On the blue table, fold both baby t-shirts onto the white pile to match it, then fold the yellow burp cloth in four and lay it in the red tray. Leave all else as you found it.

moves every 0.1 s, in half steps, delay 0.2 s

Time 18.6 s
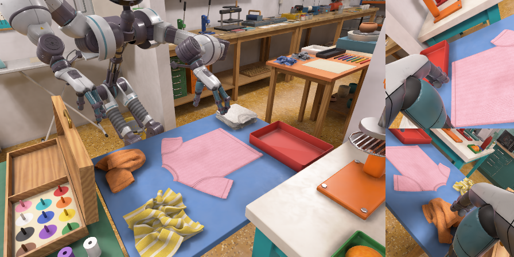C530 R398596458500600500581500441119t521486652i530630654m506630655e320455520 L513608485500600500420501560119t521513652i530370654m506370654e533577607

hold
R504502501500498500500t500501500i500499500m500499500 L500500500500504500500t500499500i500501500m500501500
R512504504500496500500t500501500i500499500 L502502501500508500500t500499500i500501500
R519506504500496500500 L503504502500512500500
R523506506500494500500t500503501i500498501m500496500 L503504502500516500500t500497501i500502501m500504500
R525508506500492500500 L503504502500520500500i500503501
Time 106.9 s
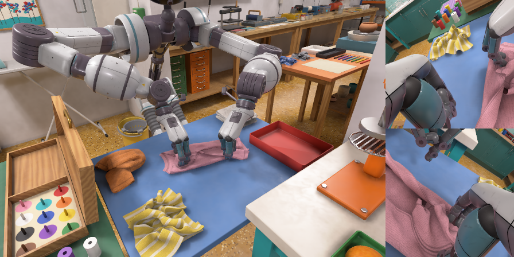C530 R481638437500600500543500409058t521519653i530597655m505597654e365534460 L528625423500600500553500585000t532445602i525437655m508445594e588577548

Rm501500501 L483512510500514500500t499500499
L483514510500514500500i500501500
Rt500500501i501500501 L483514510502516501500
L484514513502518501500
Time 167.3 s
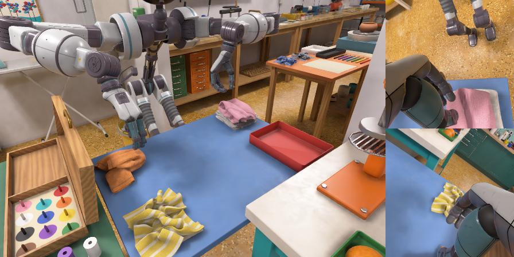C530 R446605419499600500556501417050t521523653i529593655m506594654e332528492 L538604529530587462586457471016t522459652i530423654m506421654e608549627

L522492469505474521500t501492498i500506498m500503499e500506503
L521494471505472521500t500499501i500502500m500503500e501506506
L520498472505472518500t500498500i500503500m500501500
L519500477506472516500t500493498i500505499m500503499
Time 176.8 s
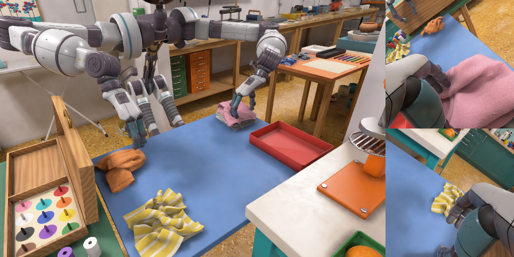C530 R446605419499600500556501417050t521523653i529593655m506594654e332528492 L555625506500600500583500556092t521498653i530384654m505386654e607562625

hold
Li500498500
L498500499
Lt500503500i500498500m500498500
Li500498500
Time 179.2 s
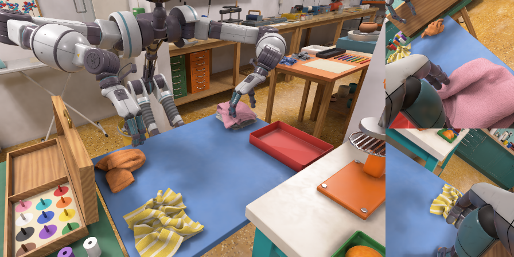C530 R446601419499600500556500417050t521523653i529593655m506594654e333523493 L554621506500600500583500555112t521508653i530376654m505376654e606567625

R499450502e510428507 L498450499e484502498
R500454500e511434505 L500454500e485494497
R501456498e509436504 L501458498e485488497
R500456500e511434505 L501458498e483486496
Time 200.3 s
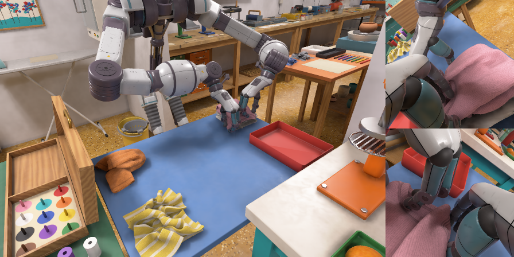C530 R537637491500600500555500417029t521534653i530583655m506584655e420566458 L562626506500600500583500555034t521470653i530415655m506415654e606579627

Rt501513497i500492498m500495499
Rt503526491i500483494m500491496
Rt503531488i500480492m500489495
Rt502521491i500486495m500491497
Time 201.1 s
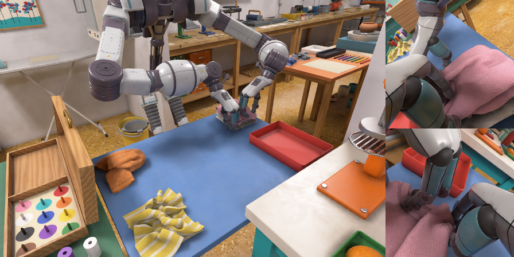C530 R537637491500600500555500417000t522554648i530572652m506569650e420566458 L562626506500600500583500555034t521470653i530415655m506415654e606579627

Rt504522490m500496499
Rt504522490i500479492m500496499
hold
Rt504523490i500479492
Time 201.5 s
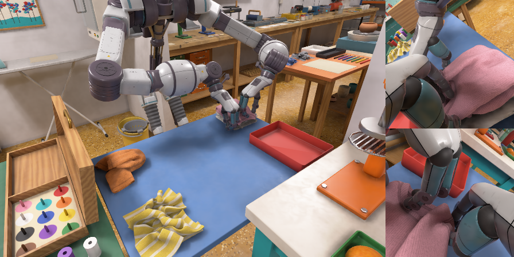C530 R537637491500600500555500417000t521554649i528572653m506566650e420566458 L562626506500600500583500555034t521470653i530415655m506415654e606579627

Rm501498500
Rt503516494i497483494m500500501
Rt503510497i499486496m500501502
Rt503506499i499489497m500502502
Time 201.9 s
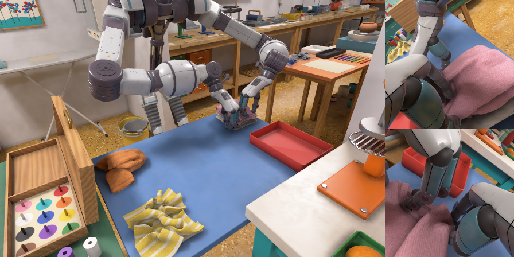C530 R537637491500600500555500417000t520555649i530571654m506564650e420566458 L562626506500600500583500555034t521470653i530415655m506415654e606579627

Rt504509497i500488496m500501501
Rt503511496i499487495m500499500
Ri499486495
Rt503512496
Rt504513495
Rt504514494i499485494m500498499
Rt504515494i499484494 L500502500
L500504500
Rt504516494i500483494 L500504500500498500500
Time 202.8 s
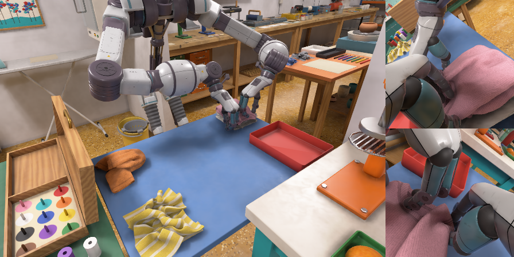C530 R537637491500600500555500417000t519554650i530571655m506564652e420566458 L562626506500600500583500555034t521470653i530415655m506415654e606579627

Rt505517493i500483493m500498499 L500504500
Rt505518493i499482493 L502504501
Rt504519492m501497499 Li500499500
Ri499481492
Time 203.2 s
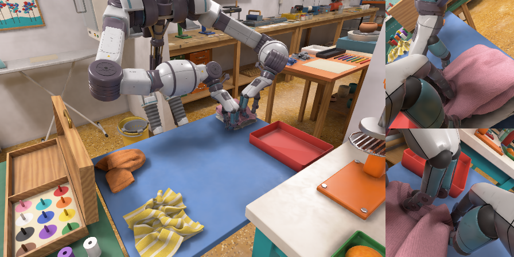C530 R537637491500600500555500417000t520554651i531570655m506564651e420566458 L562627506500600500583500556034t521470653i530415655m506415654e606580627

Rt505520492
Rt505521491i499480492
Rm500497499
Rt504518493i498482493m500498499 L500504500
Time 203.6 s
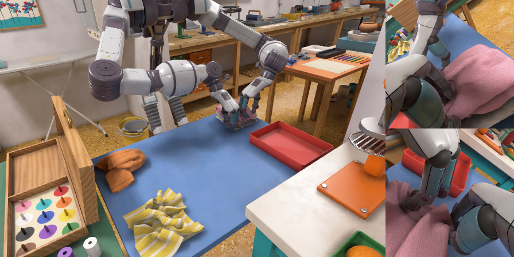C530 R537637491500600500555500417000t520554651i531570655m507563652e420566458 L562627506500600500583500556034t521470653i530415654m506415654e606580627

Rt505517493
Rt505518493
Rt505519492i500481492
Rt505520492i500480492m500497499 Li500498501
Rt505521491 Li500499501
Ri500479491m500496498 Lt500498500i500500501
Rt506522490 Lt501487497i500507498m500504499
Rt506523490i500478491 Lt502477494i500514496m500508498
Rm500496498 Lt502475493i500516495m500509497
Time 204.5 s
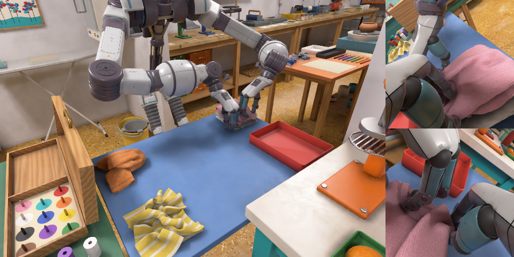C530 R537637491500600500555500417000t519554651i529571655m506563652e420566458 L562627506500600500583500556034t521469653i530415655m506415654e606580627

Ri500477491 Lt502478492i500515495m500509497
Rt506525489i500476490m500495498 Lt501488496i500510497
Lt501495499i500507499m500503500
Rt507527488i503475489m501494497 L500502500t500500501i499504500m500500501
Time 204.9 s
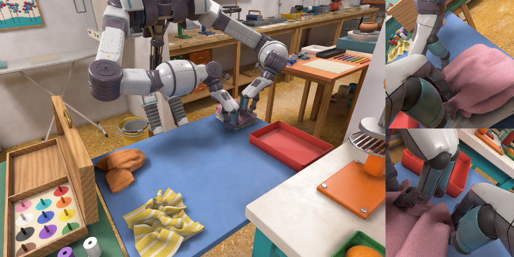C530 R537637491500600500555500417000t518554651i527571655m506563652e420566458 L562627506500600500583500556002t523448648i530427652m506425651e606580627

Lt500503502i500502501m500499502
Rt509528487 Lt499504502i500501500
Rt509529487i505474489 Lt499505502i500499501
Rt508529486m501493496
L502504501t500504501i500498501m500500501
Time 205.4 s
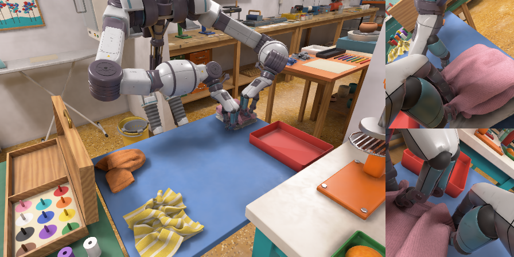C530 R537637491500600500555500417000t517554651i525571655m506563652e420566458 L562627506500600500583500556006t522452651i530428653m506424653e606580627

Lt500505501i500496501m500498501
L500504500t500507501i500494501m500497501
Lt500506501i500494501
Li500494501
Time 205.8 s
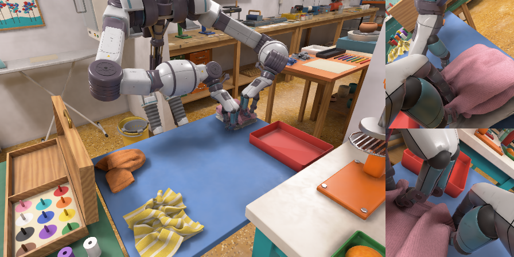C530 R537637491500600500555500417000t517554651i524570655m506563652e420566458 L562627506500600500583500556012t522458652i530427653m506424654e606580627

Lt500501501m500501500
L500502500t500497500i500498501
Lt501490498i500503500m500503499
Lt501483495i500508498m500505498
L500504500t501485495i500508497m500505498
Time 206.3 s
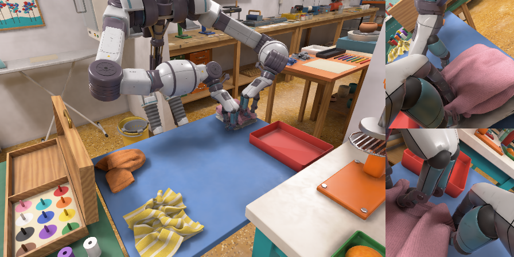C530 R537637491500600500555500417000t517554651i525570655m506563652e420566458 L562627506500600500583500556016t522461653i530425654m506423654e606580627

L500504500t502483494i500511496m500506498
Lt501487496
hold
Lt501487495i500511497m501504499
Lt502481492i499515495m501507498
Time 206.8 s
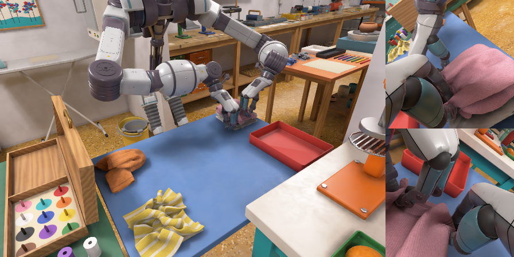C530 R537637491500600500555500417000t517554651i525570655m506563652e420566458 L562627506500600500583500556001t522450650i530428653m506428653e606580627

Lt502480491i499516494
Lt503475488i499519492m500509496
Lt503474488i500520492
Lt503474488m500509496
Lt503473488i500521492
hold
hold
Lt503472487i499522491m501509496
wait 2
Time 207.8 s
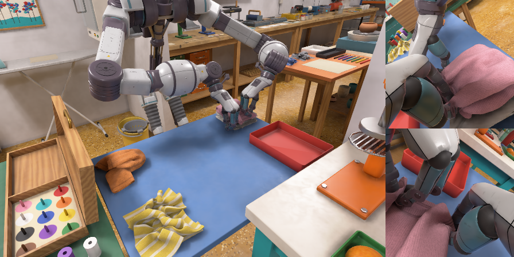C530 R537637491500600500555500417000t517554651i525570655m506563652e420566458 L562627506500600500583500556000t522450651i529429654m506431653e606580627

hold
R498488499498496499500 L500492500498500499500t504471487
R494472498498490499500 L498476503497500498500m500509496
R490458498498486499500 L497462505495498497500
R485452497497484498500e472462488 L494454508495498497500
R482446497497482498500e466456486 L493448507495498497500i501523491
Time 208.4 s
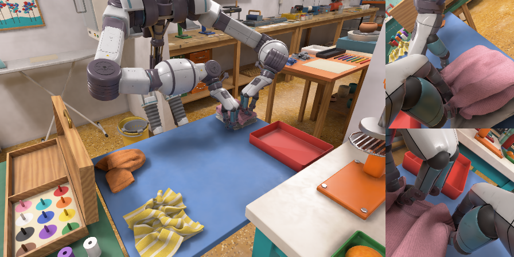C530 R537634491500600499558499419000t517554651i525570655m506563652e418565458 L562625506500600499583500556000t522450651i528429654m506431653e607579628

R479440495497480498500e459454486 L493442507495496497500
R476440495497476498500e453456487 L491442509493496495500m501509497
R473438493494474498500e448452488 L491440509492494494500t504470486i501523490
R470438494492474497500e443450491 L488442506492492494500m501509496
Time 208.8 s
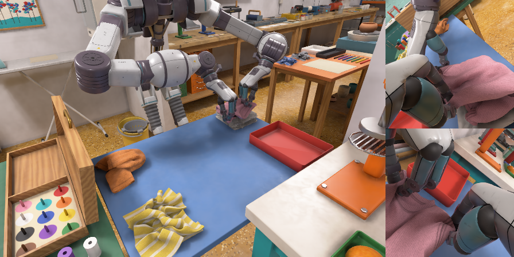C530 R533623490502600496568496427000t517554651i525570655m506563652e411556455 L561614507503600495582500558000t522450651i528429654m505432652e609575630

R466438493492472497500 L484442506489490495500i501523490
R464442492494472498500 L482446505489490495500
R465446490493474500500 L480450503491492496500
R465452490493476500500 L484454501491492496500
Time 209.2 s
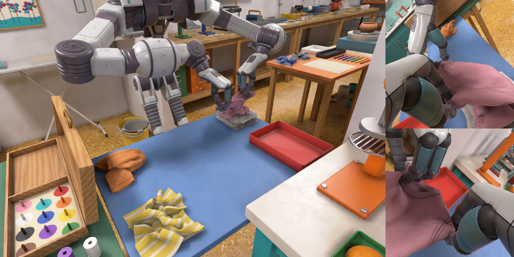C530 R527609488505599491581490442000t518554651i525571655m506563652e399546453 L558601509508599488578501562000t522450651i527429654m506433653e611570633

R467458491494478498500e438458508 L486460500491492496500
R471466492497482498500 L486468500492494497500
R477474494498486499500 L487474501494496498500
R486486495 L494486501
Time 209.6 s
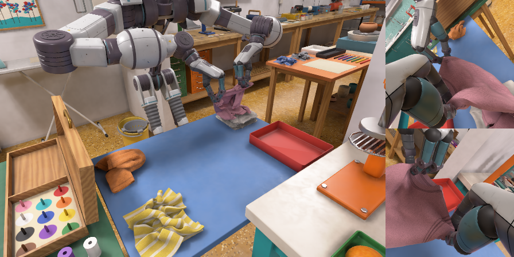C530 R520598486508599486590487459000t518554651i525571655m506563652e386537454 L555591509512598482574503567000t521450651i525429654m506433653e612568634

R497496498500498500500
hold
hold
hold
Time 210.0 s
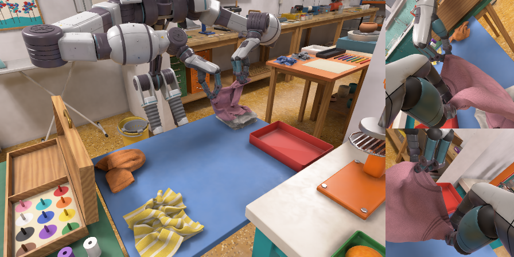C530 R517595485510598486592486465000t518554651i525571655m506563652e380534455 L553588509514597480573504568000t521450651i525429654m506433653e612567634

hold
hold
hold
R500500500
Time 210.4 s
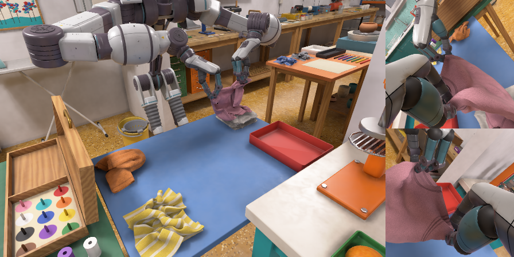C530 R517595485510599486592486465000t518554651i525571655m506563652e380534455 L553588509513597480573504568000t521450651i525429654m506433653e612567634

hold
hold
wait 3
R498482499498498499500 L498484499498498499500
R497464498497496500500 L497466498497498498500
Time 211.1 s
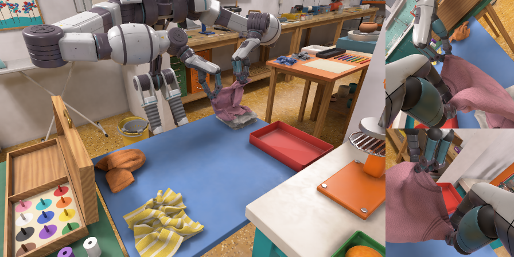C530 R517595485510599486592486465000t518554651i525571655m506563652e380534455 L553588509513597480573504568000t521450651i525429654m506433653e612567634

R495450497496494499500 L494450498495500497500
R495446497496494499500e490466500 L493446495495500497500
R492442494494494498500e483462503 L491442491495500497500
R490438490494494498500e477462505 L488438489496500495500
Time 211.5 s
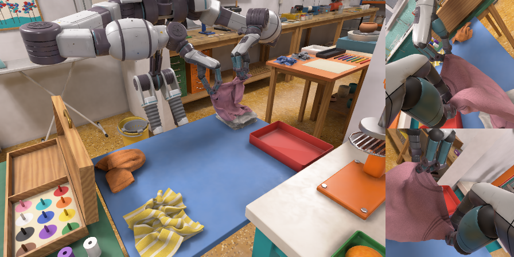C530 R517590484510598484593485467000t518554651i525571655m506563652e379531455 L553583509515596478572505569000t521450651i525429654m506433653e613565632

R488434486494494498500e473464508 L486434485493500495500
R484436484494492498500e469466510 L483436483493498495500
R484438481494492498500 L482438480492498494500
R482440477494492498500 L480440476492500494500
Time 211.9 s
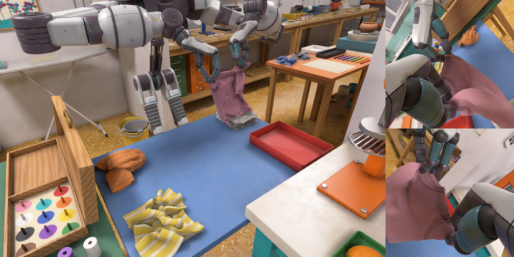C530 R515575482513597480594482472000t518554651i525571655m506563652e375523456 L550568506518595474573505568000t521450651i525429654m506433653e614562625

R479442468494492498500 L476442468492500494500
R474446460494494498500 L471446458493500495500
R469448446494494498500 L469448444493500495500e493476417
R467448433494494498500 L467448433492500494500
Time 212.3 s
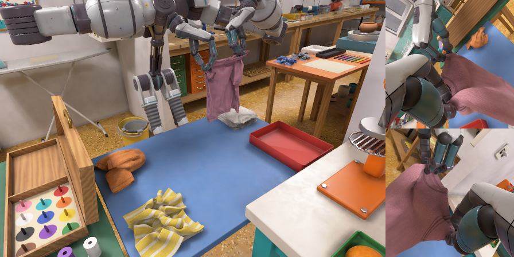C530 R511562477515596476596480479000t518554651i525571655m506563652e366517459 L546555501522592468573506568000t521450651i525429654m506433653e615559613

R465450421495494497500e445482532 L464452423492500494500
R466458417495492497500 L466458417493500495500
R467468415494492498500 L470468415492500494500
R468478416494494498500 L471478416491500496500
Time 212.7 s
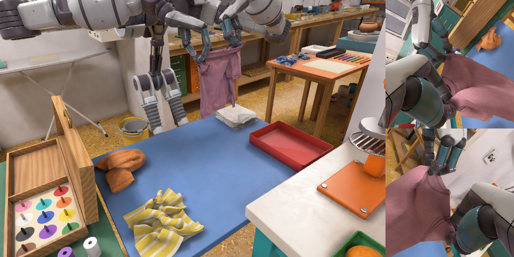C530 R504551463518594472596477484000t518554651i525571655m506563652e355514465 L539544487525590464573507568000t521450651i525429654m506433653e612554594

R474486418492496497500 L476488419491500496500
R481496423492496497500 L481496423493500495500
R484502425495498497500 L484502425493500495500
R487502425495498497500 L487502425492500497500
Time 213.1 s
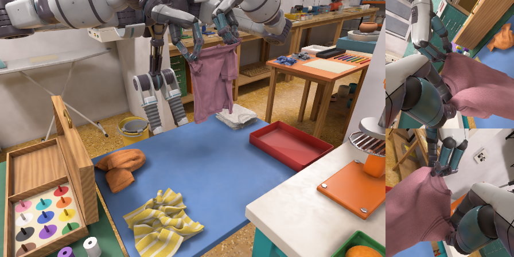C530 R498545445520593469596475490000t518554651i525571655m506563652e347514470 L533539469528587460573508568000t521450651i525429654m506433653e605551576

R489502426492498497500e499500502 L490504427494500498500
R492504428e497498500 L494506429494500498500
R494504432495500497500 L498508433495500497500
R496504436495500497500 L499506436495500497500
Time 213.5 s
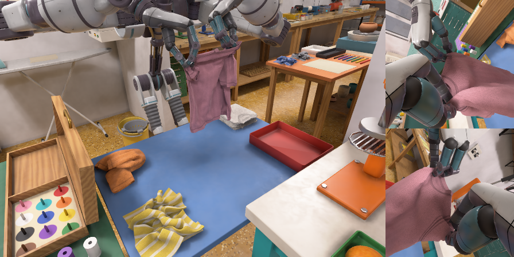C530 R495546429523591465596473493000t518554651i525571655m506563652e346515471 L530539453530585457573509567000t521450651i525429654m506433653e599550565

R497506442495498497500 L500510441494500498500
R498506447494498498500 L501508447494500498500
R501506454 L501508454
R501506464497500498500 L504506463497500498500
